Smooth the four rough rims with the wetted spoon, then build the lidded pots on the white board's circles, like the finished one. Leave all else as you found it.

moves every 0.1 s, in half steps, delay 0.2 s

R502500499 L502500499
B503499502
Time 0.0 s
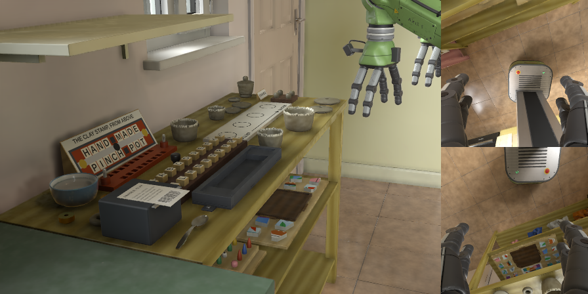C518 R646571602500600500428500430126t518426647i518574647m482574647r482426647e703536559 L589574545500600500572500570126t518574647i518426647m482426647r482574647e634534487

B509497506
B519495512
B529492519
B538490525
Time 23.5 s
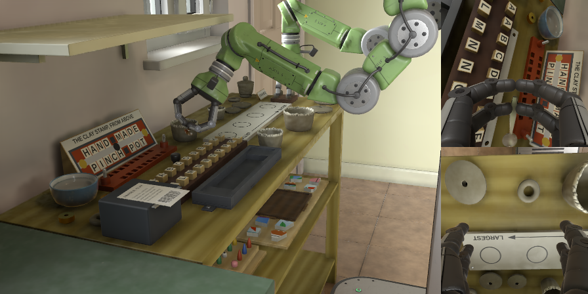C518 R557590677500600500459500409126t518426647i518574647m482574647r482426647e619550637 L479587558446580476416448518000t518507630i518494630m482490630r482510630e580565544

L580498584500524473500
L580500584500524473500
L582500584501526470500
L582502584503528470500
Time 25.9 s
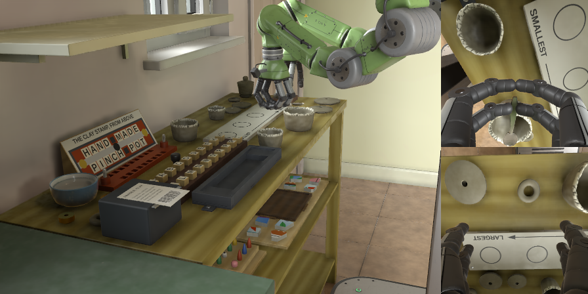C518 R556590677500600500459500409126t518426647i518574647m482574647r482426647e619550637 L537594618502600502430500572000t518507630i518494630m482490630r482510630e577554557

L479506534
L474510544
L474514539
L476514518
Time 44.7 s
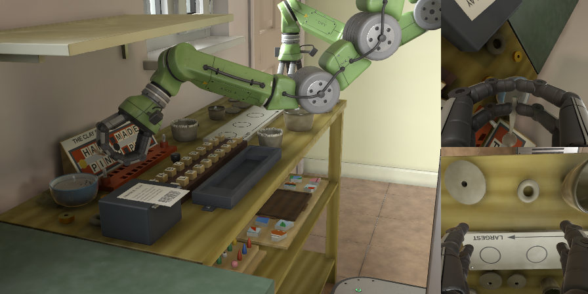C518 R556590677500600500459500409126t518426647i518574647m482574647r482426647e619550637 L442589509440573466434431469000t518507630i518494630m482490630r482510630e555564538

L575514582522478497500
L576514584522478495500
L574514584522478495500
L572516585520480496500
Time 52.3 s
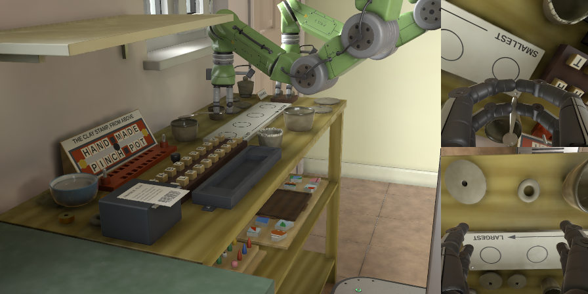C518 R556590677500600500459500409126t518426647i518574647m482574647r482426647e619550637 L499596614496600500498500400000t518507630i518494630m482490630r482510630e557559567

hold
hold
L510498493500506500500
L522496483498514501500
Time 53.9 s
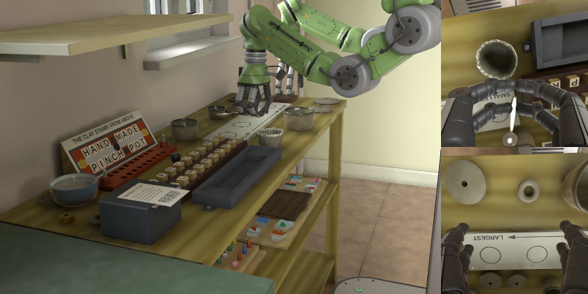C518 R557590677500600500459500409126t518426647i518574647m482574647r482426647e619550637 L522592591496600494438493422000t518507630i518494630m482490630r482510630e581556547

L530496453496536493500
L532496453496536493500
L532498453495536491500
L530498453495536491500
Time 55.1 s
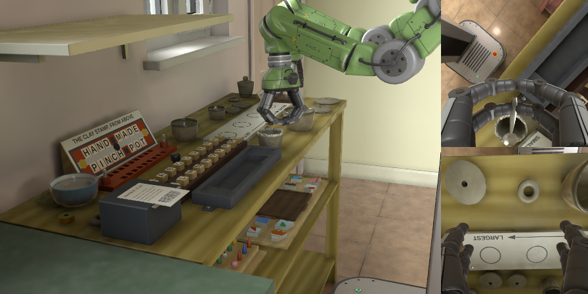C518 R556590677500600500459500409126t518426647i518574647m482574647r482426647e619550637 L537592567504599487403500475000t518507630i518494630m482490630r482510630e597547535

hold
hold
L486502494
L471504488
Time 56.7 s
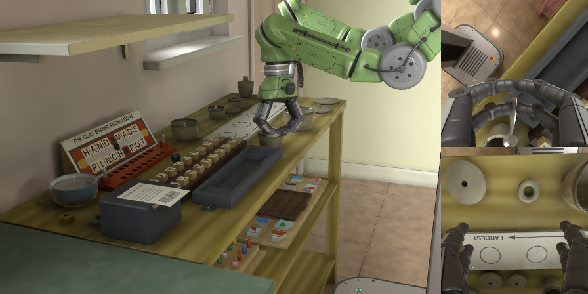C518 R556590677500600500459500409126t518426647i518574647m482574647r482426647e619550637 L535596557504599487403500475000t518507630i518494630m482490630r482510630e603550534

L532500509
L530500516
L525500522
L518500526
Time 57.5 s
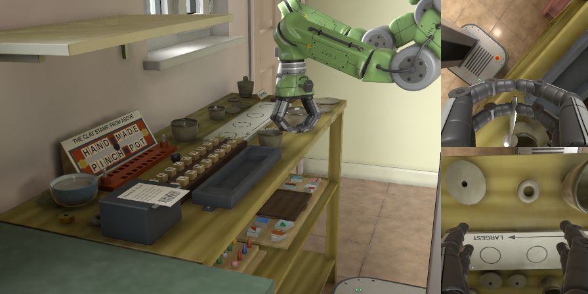C518 R557590677500600500459500409126t518426647i518574647m482574647r482426647e619550637 L545596564504599486403500475000t518507630i518494630m482490630r482510630e604550529

L485498527
L480500525
L475500520
L472498513
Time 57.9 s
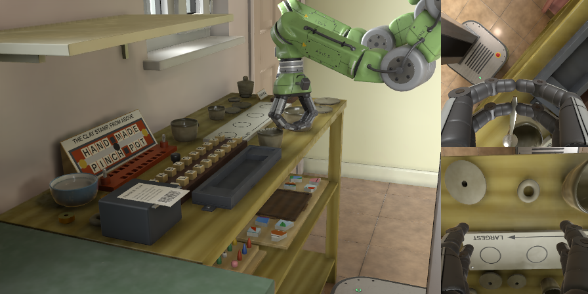C518 R556590677500600500459500409126t518426647i518574647m482574647r482426647e619550637 L543596570504599486403500475000t518507630i518494630m482490630r482510630e599551532

L470498505
L468498499
L469500493
L471498488
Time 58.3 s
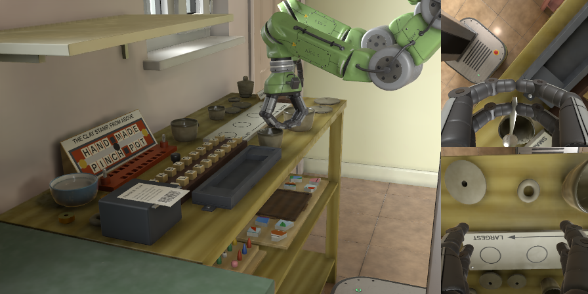C518 R556590677500600500459500409126t518426647i518574647m482574647r482426647e619550637 L537596572504599486403501475000t518507630i518494630m482490630r482510630e594551537

L475498480
L480498475
L487500471
L493500469
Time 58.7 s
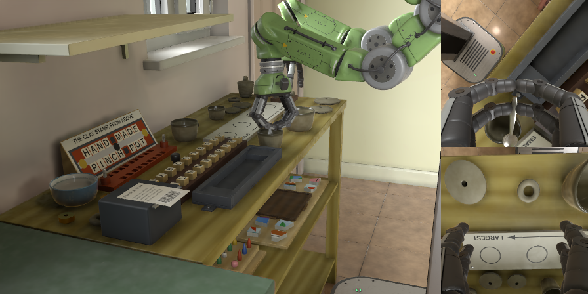C518 R556590677500600500459500409126t518426647i518574647m482574647r482426647e619550637 L531596570504599487403501475000t518507630i518494630m482490630r482510630e592551538

L500500466
L505498467
L508492472
L512486484
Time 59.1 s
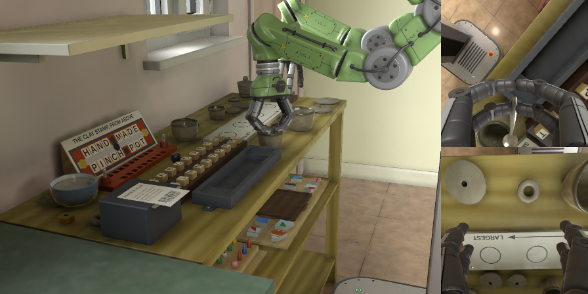C518 R556590677500600500459500409126t518426647i518574647m482574647r482426647e619550637 L529596564504599487403501475000t518507630i518494630m482490630r482510630e594551538

L521482508
L529482527
L522488525
hold
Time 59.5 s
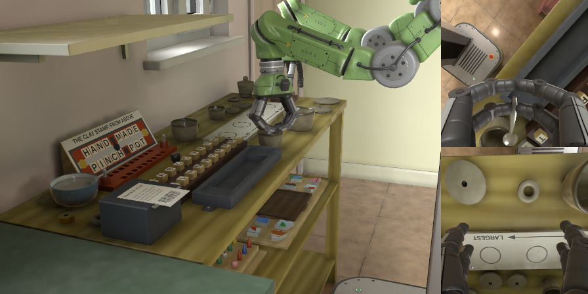C518 R556590677500600500459500409126t518426647i518574647m482574647r482426647e619550637 L532593562504599487403500475000t518507630i518494630m482490630r482510630e597549536

hold
hold
L482502503505504503500
L459506510510510505500
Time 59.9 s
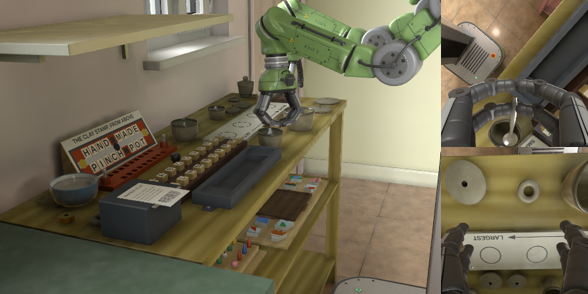C518 R556590677500600500459500409126t518426647i518574647m482574647r482426647e619550637 L534592564504599486403500475000t518507630i518494630m482490630r482510630e597548536

L429512513515514508500
L410516513517518509500
L400518501518520511500
L404516487518520511500
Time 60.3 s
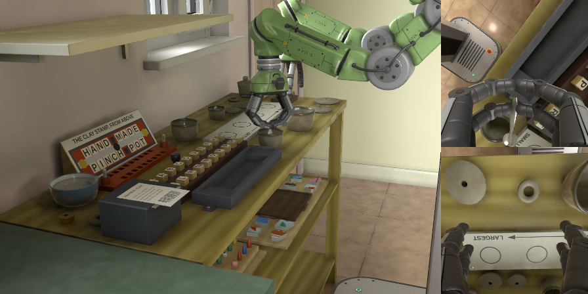C518 R557590677500600500459500409126t518426647i518574647m482574647r482426647e619550637 L526594566500600492402499481000t518507630i518494630m482490630r482510630e593552539

L419514466516518510500
L440510447512518507500
L459508420508516506500
L472504400504514505500
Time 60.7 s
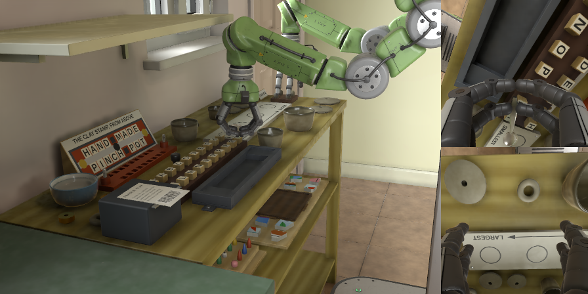C518 R556590677500600500459500409126t518426647i518574647m482574647r482426647e619550637 L506598565494600505400495494000t518507630i518494630m482490630r482510630e582557542

L483502390501512502500
L491500388500510500500
L499500387498508501500
L503498386498508499500
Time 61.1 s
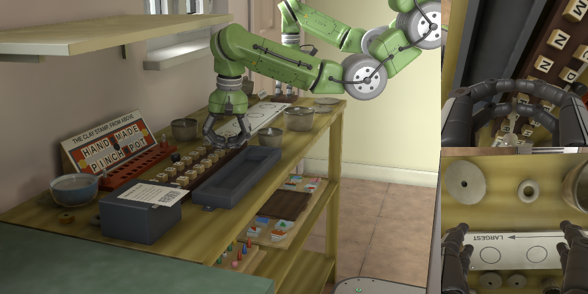C518 R557590677500600500459500409126t518426647i518574647m482574647r482426647e619550637 L499599543493599510400493505000t518507630i518494630m482490630r482510630e578556539

L505498386495508497500
L507498385495506497500
L507498387496506499500
L505498388496506499500
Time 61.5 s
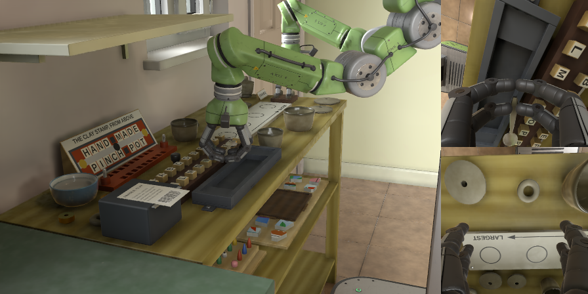C518 R556590677500600500459500409126t518426647i518574647m482574647r482426647e619550637 L499599520495599509401494511000t518507630i518494630m482490630r482510630e574553535

L499498387495506497500
L497498388495504497500
L493498387495504497500
L489500388493504498500
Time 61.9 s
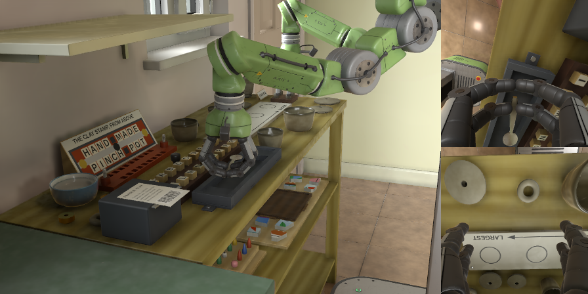C518 R556590677500600500459500409126t518426647i518574647m482574647r482426647e619550637 L500599496497600507401496515000t518507630i518494630m482490630r482510630e567550527

L483500390
L477502392494502500500
L470504394494500500500
L465508400494500500500
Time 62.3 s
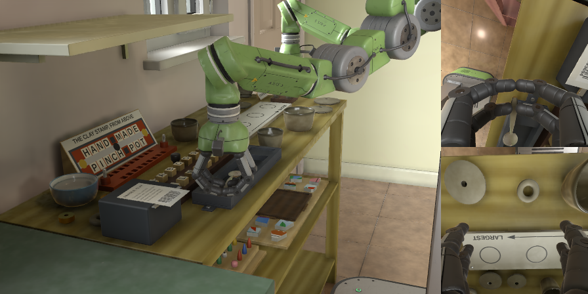C518 R556590677500600500459500409126t518426647i518574647m482574647r482426647e619550637 L497600473499600505402498518000t518507630i518494630m482490630r482510630e557546515

L461514412494500500500
L456522425494498500500
L454530453
L457534475496498501500
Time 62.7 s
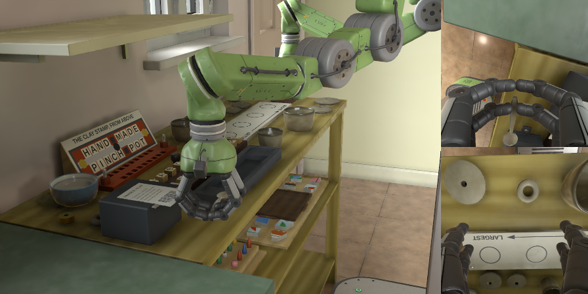C518 R556590677500600500459500409126t518426647i518574647m482574647r482426647e619550637 L490602454500600502402499518000t518507630i518494630m482490630r482510630e548541504

L469534495
L482532503
L494528508
L499522504
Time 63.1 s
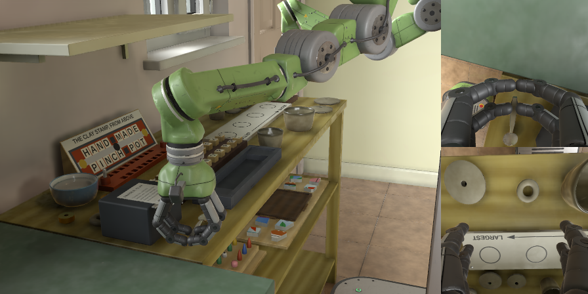C518 R556590677500600500459500409126t518426647i518574647m482574647r482426647e619550637 L482610447501600501401501517000t518507630i518494630m482490630r482510630e539538497

L501518502
L501516502
L503510503
L502502501
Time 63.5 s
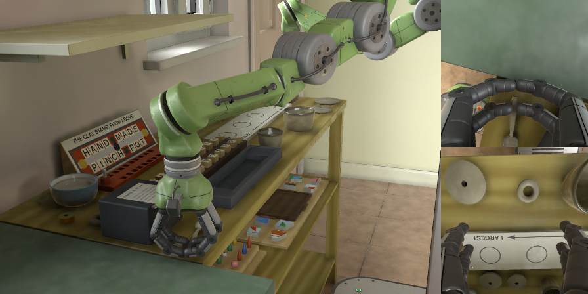C518 R556590677500600500459500409126t518426647i518574647m482574647r482426647e619550637 L481615448500600500401500517000t518507630i518494630m482490630r482510630e539539497

hold
hold
hold
hold
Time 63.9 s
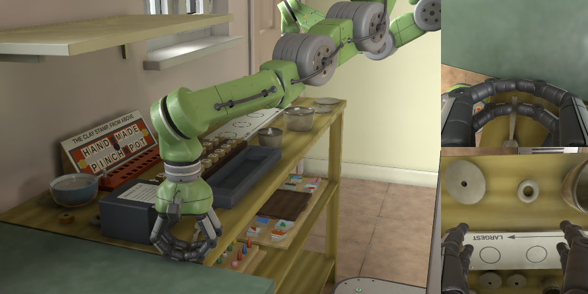C518 R556590677500600500459500409126t518426647i518574647m482574647r482426647e619550637 L481616448500600500401500517000t518507630i518494630m482490630r482510630e539539497

L503498503
hold
hold
L502496501
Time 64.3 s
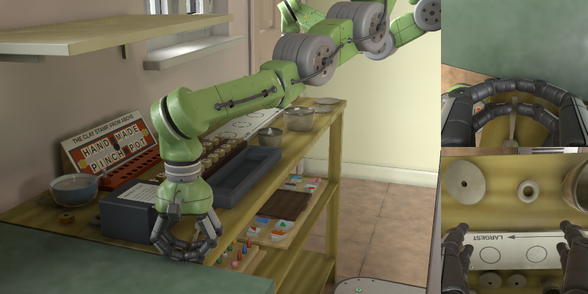C518 R556590677500600500459500409126t518426647i518574647m482574647r482426647e619550637 L481616448500600500401500517000t518507630i518494630m482490630r482510630e539539497

hold
hold
L502498501t500502500i500498500m500499500r500501500
L502500501t500508501i500492501m500495500r500505500
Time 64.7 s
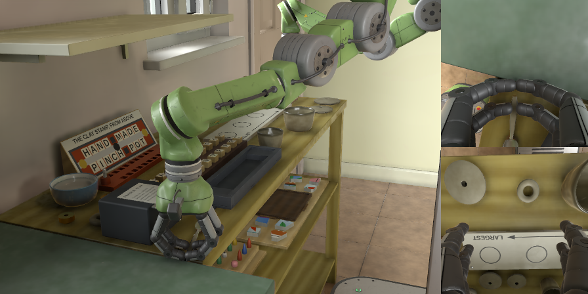C518 R556590677500600500459500409126t518426647i518574647m482574647r482426647e619550637 L481616448500600500401500517000t518507630i518494630m482490630r482510630e539539497

Lt500511501i500488501m500492501r500509501
Lt500509500i500489501m500492501
L502496501t500506500r500505500
L502494501
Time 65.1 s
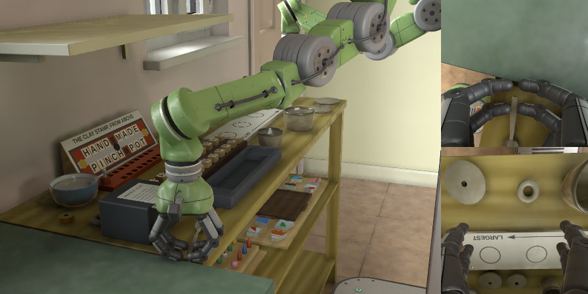C518 R556590677500600500459500409126t518426647i518574647m482574647r482426647e619550637 L481616448500600500401500517010t518514631i518488630m482486630r482514630e539539497

L502492499t500501500
L502490499t500499500
L502484501
L502474501
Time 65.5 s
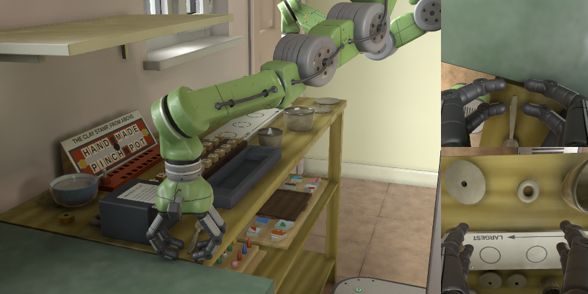C518 R556590677500600500459500409126t518426647i518574647m482574647r482426647e619550637 L481615448500600500401500517023t518520631i518481631m482481631r482519630e539539497

L504460499
L506452498
L505454496e501480498
Re500500500 L505462496e499478496
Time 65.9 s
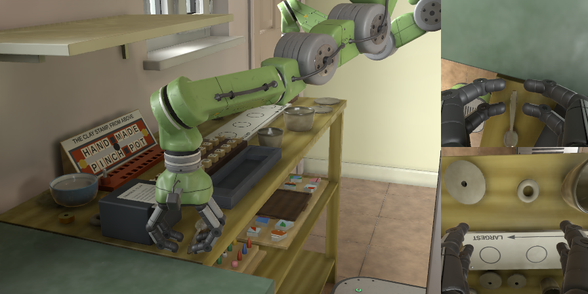C518 R556590677500600500459500409126t518426647i518574647m482574647r482426647e619550637 L481610448500600500401500517022t518519631i518481631m482481631r482519630e540538498

L505478496
L504492501
hold
hold
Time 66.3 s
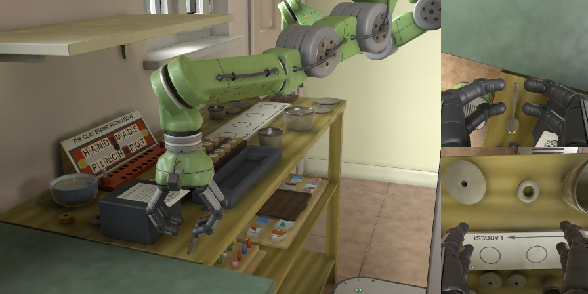C518 R556590677500600500459500409126t518426647i518574647m482574647r482426647e619550637 L482603447500600500401500517022t518519631i518481631m482481631r482519630e540535498

B500501500
B500507500
B500519500
B500533499
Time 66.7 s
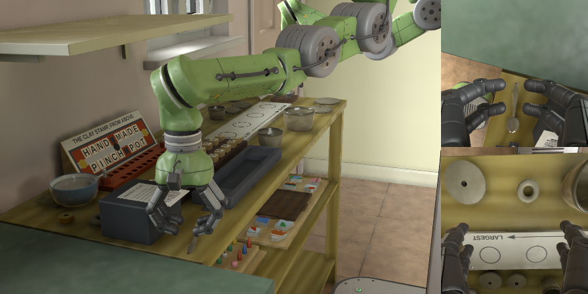C518 R556590677500600500459500409126t518426647i518574647m482574647r482426647e618550636 L482603447500600500401500517022t518519631i518481631m482481631r482519630e540535497

L498506492 B500544499
B500549499
B500549499
B501544499
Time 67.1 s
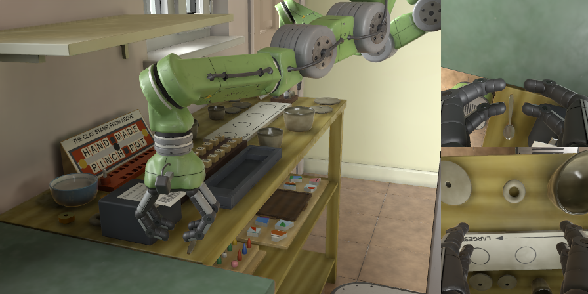C518 R551590665500600500459500409126t518426647i518574647m482574647r482426647e612550622 L476603435500600500401500517022t518519631i518481631m482481631r482519630e533535482

B501534499
B500521499
hold
hold
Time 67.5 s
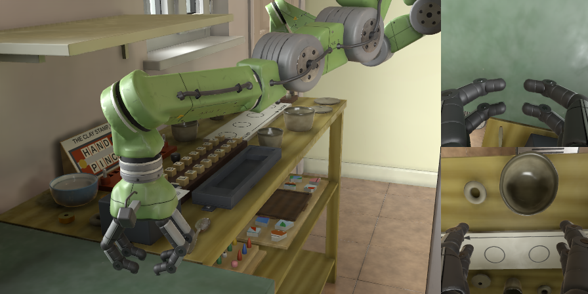C518 R543590648500600501459501409126t518426647i518574647m482574647r482426647e606550608 L468604418500600501402500517022t518519631i518481631m482481631r482519630e527535469

hold
hold
hold
hold
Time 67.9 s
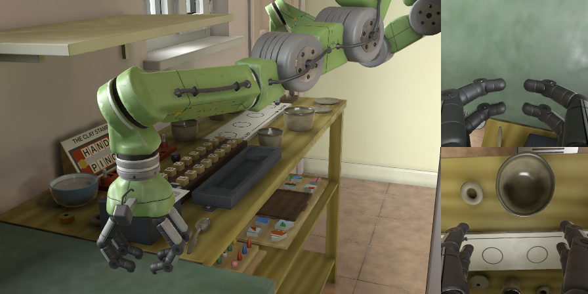C518 R544590649500600500458500409126t518426647i518574647m482574647r482426647e606550608 L468602420500600500402500517022t518519631i518481631m482481631r482519630e526535469

hold
hold
hold
hold
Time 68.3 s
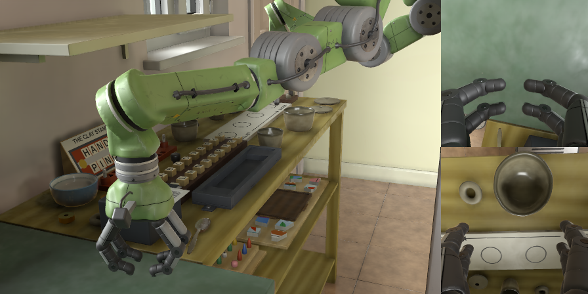C518 R543590648500600500459500409126t518426647i518574647m482574647r482426647e606550608 L468603418500600500402500517022t518519631i518481631m482481631r482519630e526535469

L499494509495496504500t500501500i500499500m500499500r500501500
L495490518492490509500t500507500i500494500m500494500r500507500
L491484530486484515500t500512501i500488500m500488500r500512500
L489478539481480521500t500512501i500489500m500489500r500512500
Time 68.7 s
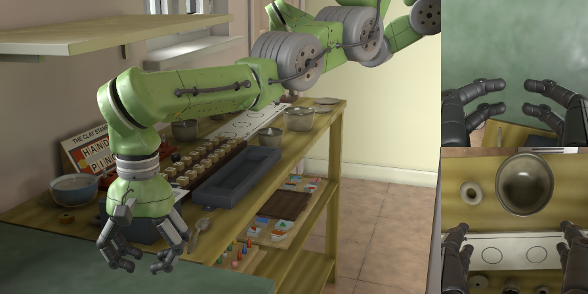C518 R544590648500600500459500409126t518426647i518574647m482574647r482426647e606550608 L467603419499600499401499516022t518519631i518481631m482481631r482519630e527536470

L490476547482478522500t500507501
L488476548482476524500r500503500
L485476547484474524500t500500499r500501500
L483476547489474524500
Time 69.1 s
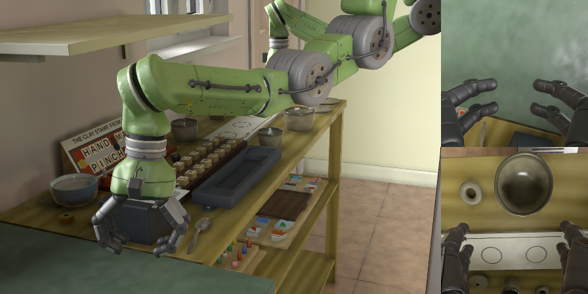C518 R544590648500600500459500409126t518426647i518574647m482574647r482426647e606550608 L464598428485598485401485502047t518532632i518469631m482469631r482532631e537548484

L483474547493474525500
L483476545498472526500
L482476543502472527500
L481478541506472525500
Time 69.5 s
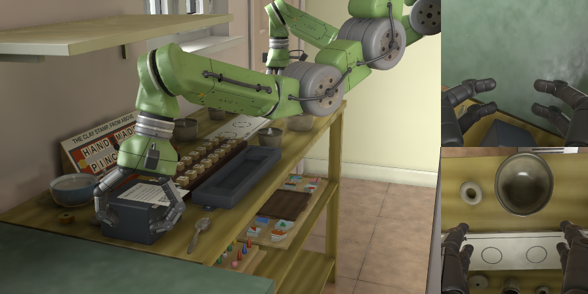C518 R544590648500600500459500409126t518426647i518574647m482574647r482426647e606550608 L460593437472592473407468485047t518532631i518468631m482469631r482532631e543554492

L483480539510472524500
L480482538513472523500
L482484535515472522500
L479486534515472522500
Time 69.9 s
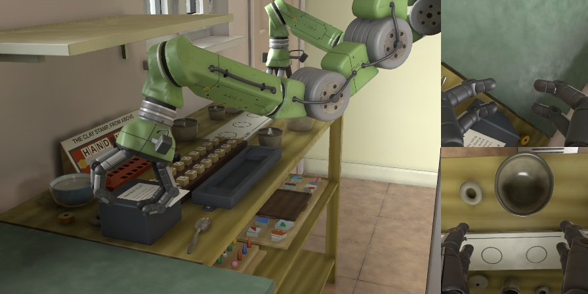C518 R544590648500600500459500409126t518426647i518574647m482574647r482426647e606550608 L455589445462588471419453465047t518532631i518468631m482468631r482532631e546557497

L478488532517472520500
L477490532519474519500
L477492532520474519500
L474494531522474518500
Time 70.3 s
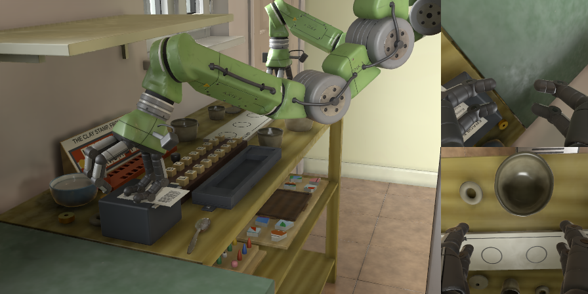C518 R544590648500600500459500409126t518426647i518574647m482574647r482426647e606550608 L451587451455585472434447447047t518532631i518468631m482468631r482532631e546558498

L472496532522474518500
L472500532522474518500
L473504534524474516500
L469508535525474513500
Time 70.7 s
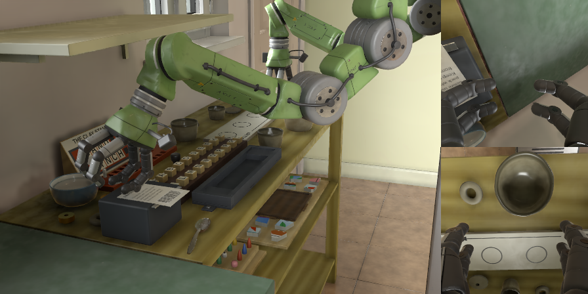C518 R544590648500600500459500409126t518426647i518574647m482574647r482426647e606550608 L444586459449583476455450426047t518532631i518468631m482468631r482532631e545559500

L466516538526474511500
L462526541528476508500
L463538543525478501500
L464550547523484493500
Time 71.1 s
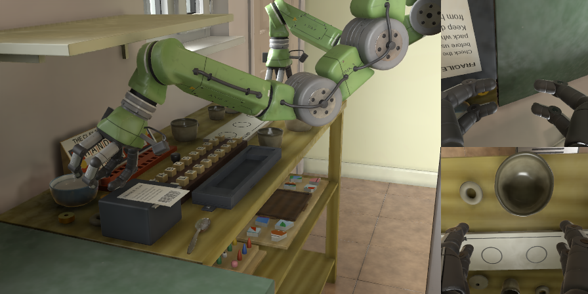C518 R544590648500600500459500409126t518426647i518574647m482574647r482426647e606550608 L437588466446582481475462411047t518532631i518468631m482468631r482532631e541559501

L472550544517492482500
L481544539513500475500
L493536531508508470500
L504530526504512467500
